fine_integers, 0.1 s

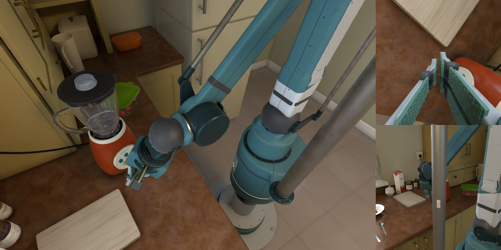R 491 358 95, 45 2 -89, 89 -2 45, 5. Camera 224 622 741, 18 -63 -75, -96 -27 0
49101,35802,9532,19887,19520,5018,506

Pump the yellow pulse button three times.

46227,37157,12032,19888,19519,5017,4494
